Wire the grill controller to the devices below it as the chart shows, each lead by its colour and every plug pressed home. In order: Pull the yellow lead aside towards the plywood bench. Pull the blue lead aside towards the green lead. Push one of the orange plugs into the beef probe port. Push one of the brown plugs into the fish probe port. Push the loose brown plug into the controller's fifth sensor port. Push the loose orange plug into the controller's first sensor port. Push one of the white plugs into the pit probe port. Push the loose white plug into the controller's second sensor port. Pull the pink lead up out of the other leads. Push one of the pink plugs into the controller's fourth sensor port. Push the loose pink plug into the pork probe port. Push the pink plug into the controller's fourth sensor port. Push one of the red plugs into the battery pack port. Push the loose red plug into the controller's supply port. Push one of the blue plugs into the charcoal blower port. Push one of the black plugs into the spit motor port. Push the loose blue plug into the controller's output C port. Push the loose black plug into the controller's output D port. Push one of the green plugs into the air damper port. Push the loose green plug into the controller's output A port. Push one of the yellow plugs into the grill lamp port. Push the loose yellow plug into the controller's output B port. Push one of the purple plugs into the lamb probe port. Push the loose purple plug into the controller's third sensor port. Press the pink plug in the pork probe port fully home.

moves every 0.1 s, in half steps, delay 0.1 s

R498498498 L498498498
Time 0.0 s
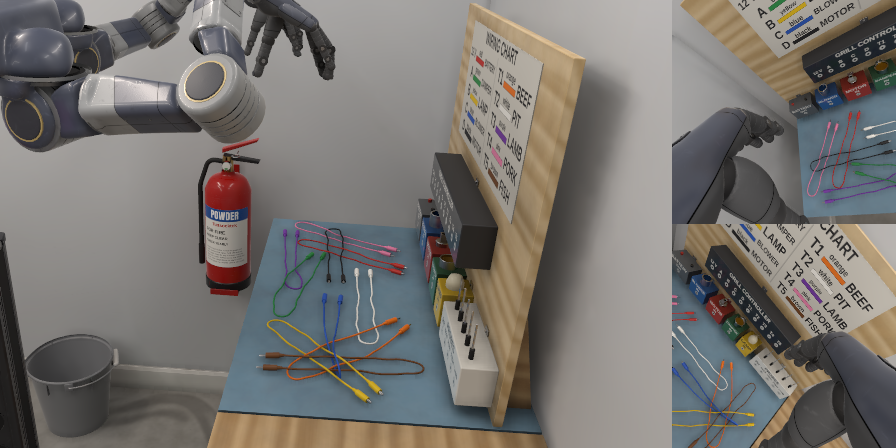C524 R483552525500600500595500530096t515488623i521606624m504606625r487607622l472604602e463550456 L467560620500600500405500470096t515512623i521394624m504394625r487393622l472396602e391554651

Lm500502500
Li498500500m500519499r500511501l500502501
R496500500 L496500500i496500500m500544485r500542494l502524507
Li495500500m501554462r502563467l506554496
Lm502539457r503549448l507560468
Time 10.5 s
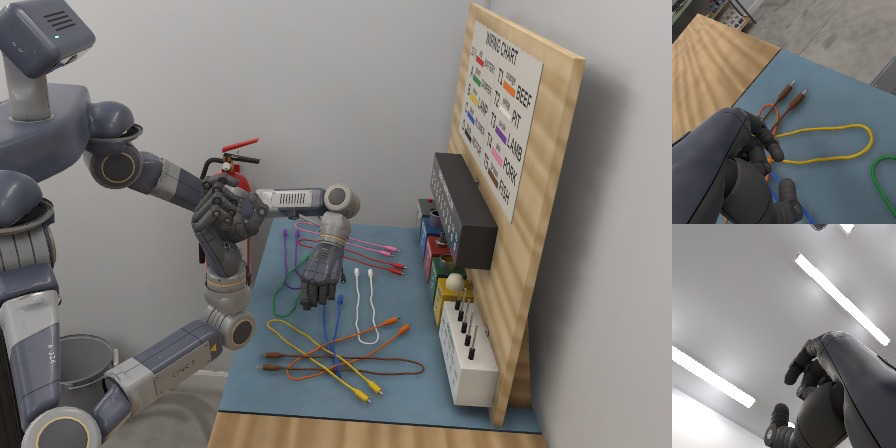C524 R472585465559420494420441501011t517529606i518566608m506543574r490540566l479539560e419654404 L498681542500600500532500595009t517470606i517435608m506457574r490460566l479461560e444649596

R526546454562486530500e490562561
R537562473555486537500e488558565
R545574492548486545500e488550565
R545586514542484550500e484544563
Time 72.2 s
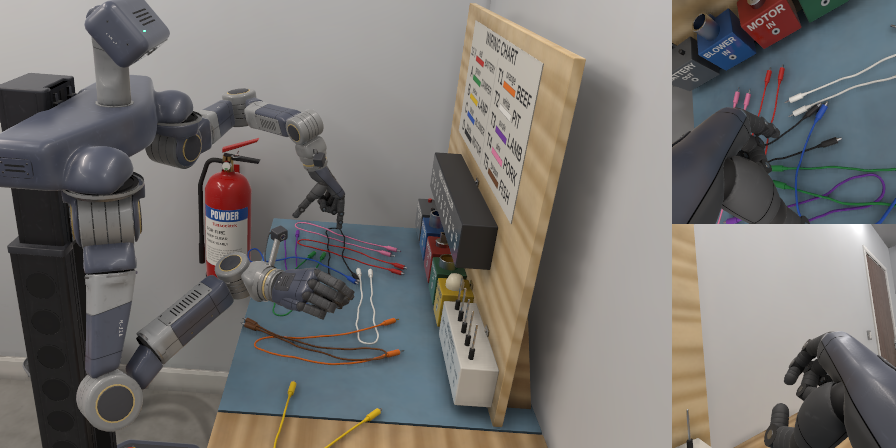C524 R515640484593533485514431429011t517529606i518566608m506543574r490540566l479539560e416679459 L499658606470595492408469476072t516512623i515394624m506456574r490460566l479461560e442606666

hold
hold
hold
hold
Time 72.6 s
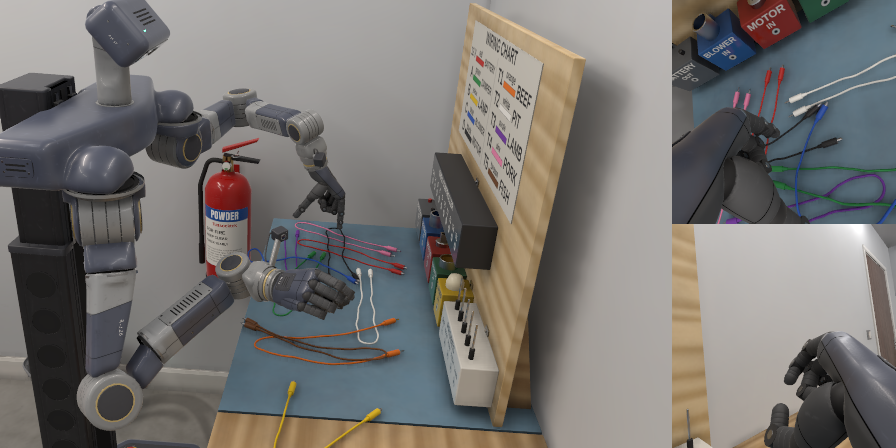C524 R515641482593534485513431429011t517529606i518566608m506543574r490540566l479539560e416679459 L499658605470595493408469476072t516512623i515394624m506456574r490460566l479461560e442606666

hold
R498504520500498500500 L506502474500512500500t500493502i500512502
R496508542500494500500 L517506445500524498500t500488501i500516500
R496512560500492502500 L529510422500534496500t499489501i500515497
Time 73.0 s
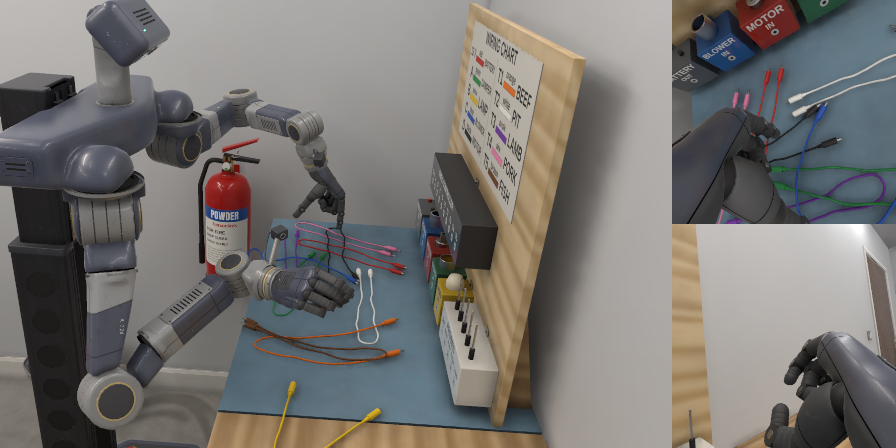C524 R515641485593533486514431429011t517529606i518566608m506543574r490540566l479539560e416679460 L500658603470595494407469480069t516511623i515398625m506456574r490460566l479461560e444606665

R498512568500492502500e519514538 L535512405500544496500t499490499i500512488e579504453
R496510564500494502500e519512536 L538514393500550496500t500491494i501512484e584506442
R495508550500494500500 L543514387499552494500t500489487i501510487e580514435
R497504528 L545518386497554494500t501489484i501509494e575520429
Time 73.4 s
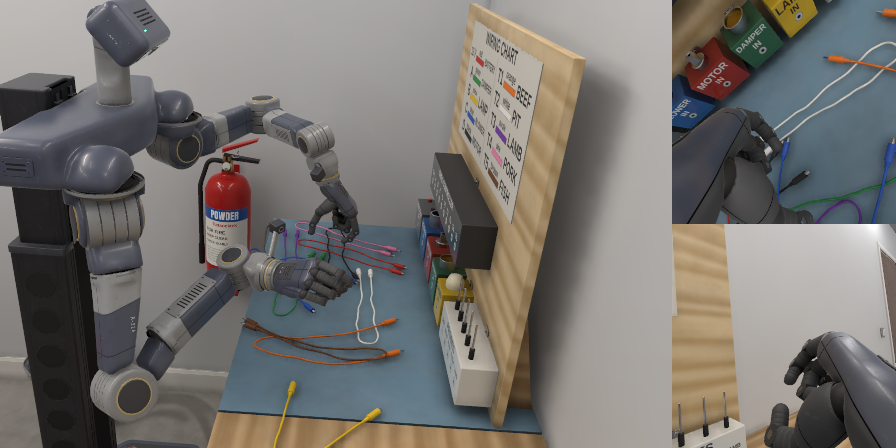C524 R515644499593535491519431430011t517529606i518566608m506543574r490540566l479539560e420682467 L508661584471596503405471510042t515495623i516420614m506456574r490460566l479461560e460608655

L547518388497554494500t501489488i501509499e567518424
L550520390497554492500t501488494i501505500e559524423
L552522394495554489500t501490498i501505500e551528422
L556524399491554489500t501493500i500501500e541536425
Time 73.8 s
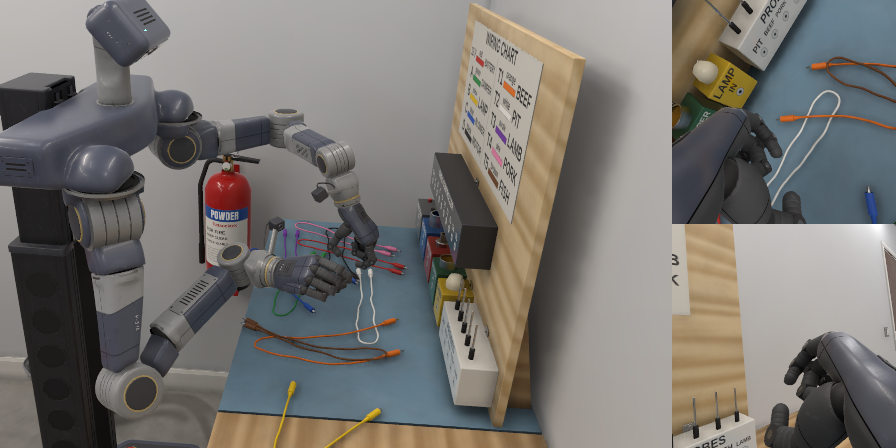C524 R515644503593535492520431430011t517529606i518566608m506543574r490540566l479539560e420682469 L519665560479597512416475548022t517480607i517431608m506456574r490460566l479461560e476612638

L559524403489554489500t500500499i501505498m500500499r500500499l500500499e535538423
L565528410487552489500t499503500i500503500m500501500l499500500e527538424
R496500500 L570532418483550488500t500499499m500501500
L574534437479546488500t501496500m500500501
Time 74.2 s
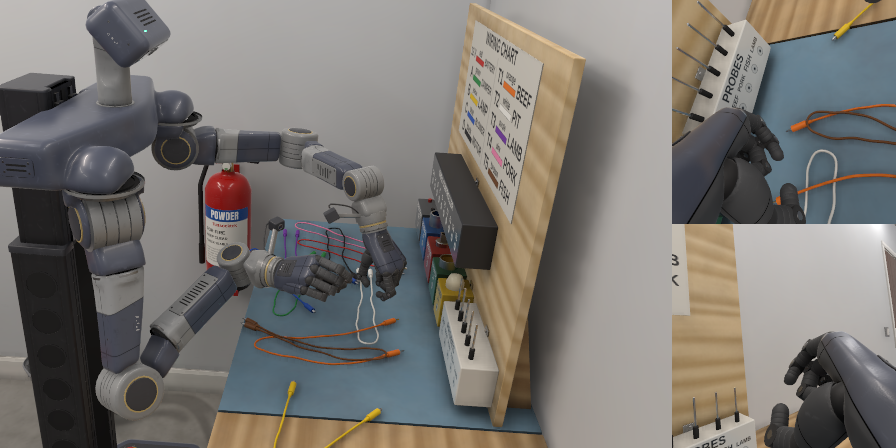C524 R515644502594535492520431430011t517529606i518566608m506543574r490540566l479539560e420682469 L532671538491599512441485579015t517476606i518435607m506457574r490460566l479461559e484619621

L570534456479538488500t501495500m500499500r500500501l501500500
L561530476487522491500t500497499i500504499r500499500
L545524490492508495500t500493497i501508496m500500497r500500498l501500498
L522510498t500500499i500501500m499500500r499500500l501500500
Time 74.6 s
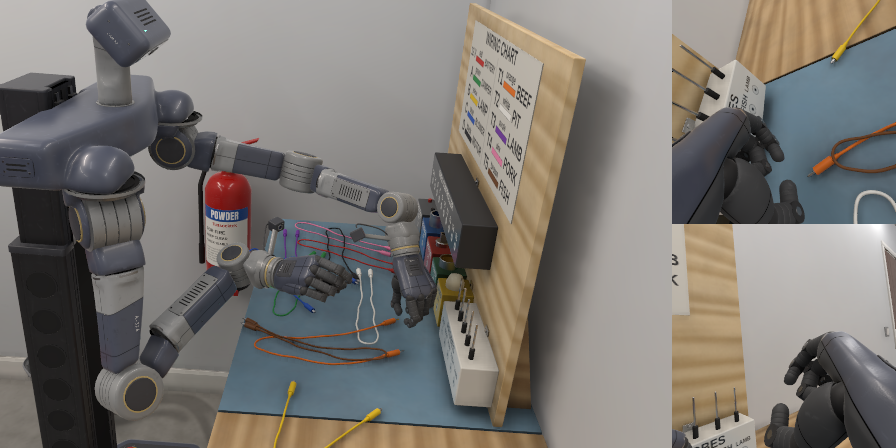C524 R515644502594535492520431430011t517529606i518566608m506543574r490540566l479539560e420682469 L547679526499600502464498593010t517472606i518436608m506456574r490460566l479461560e486628605

L506502503t500501501i499496501m500500501r500500501l500500501
Li499495502l500500501
hold
hold
